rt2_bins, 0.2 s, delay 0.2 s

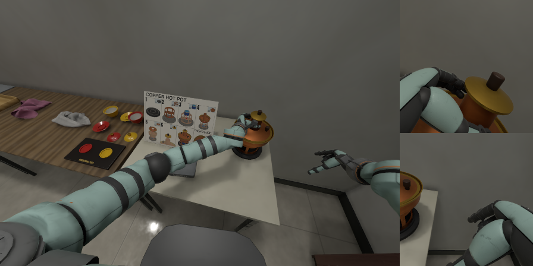R 397 -361 216, 27 39 -88, 82 -58 -1, 60, tips 13 -11 103, 13 88 104, 6 36 62. L 603 -186 208, 40 -85 -34, -91 -42 0, 59, tips 13 -3 105, 18 -75 106, 3 -75 105. Base. Head 7 43. Camera 108 7 635, 67 9 -73, 12 -99 -1

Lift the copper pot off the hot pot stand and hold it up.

0 128 128 128 128 128 128 65 128 128 128 128 128 128 128 128 128 128 128 128 128 128 128 157 128 126 128 128 130 128 128 128 128 128 128 128 128 128
